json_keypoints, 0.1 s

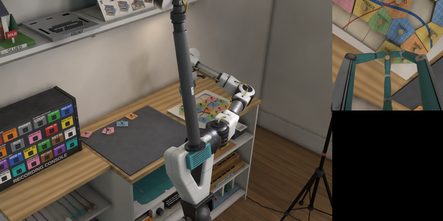R 560 -557 63, 6 -1 -100, -10 99 -1, 8, tips 0 -11 199, 8 5 199, -9 5 199. Base. Camera -839 1088 1332, 59 -61 -53, -72 -69 0
{"arm": {"points": [552.1, -556.0, 183.2, 561.0, -570.9, 63.6, 558.1, -543.0, 63.2], "thumb": [0.0, -11.1, 198.8], "index": [8.5, 4.9, 199.0], "middle": [-9.0, 5.2, 198.7]}, "base": [0.0, 0.0, 0.000]}

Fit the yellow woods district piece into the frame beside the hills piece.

{"arm": {"points": [551.5, -556.7, 173.5, 560.5, -566.3, 53.8, 558.2, -546.4, 53.7], "thumb": [0.0, -3.5, 196.0], "index": [-0.8, -1.6, 195.1], "middle": [0.5, -0.1, 194.9]}, "base": [0.0, 0.1, 0.000]}
